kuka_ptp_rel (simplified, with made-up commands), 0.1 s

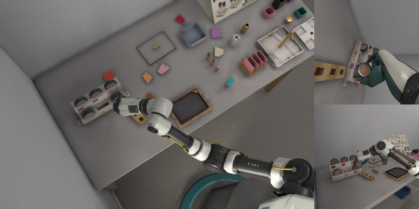R joints 50 -5 77 5 -62 -60, 742 -191 98, 58 -36 -73, 64 76 13, 32, tips 16 14 124, 15 78 125, 6 45 63, -10 43 56, -22 42 51. Torso joints 267. Base. Camera 453 131 1485, 11 -26 -96, -89 -45 3

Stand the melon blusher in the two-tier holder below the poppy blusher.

PTP_REL {A1 1.34, A2 -1.13, A3 -3.97, A4 -0.90, A5 3.99, A6 -3.33}
GRIP(17.5)
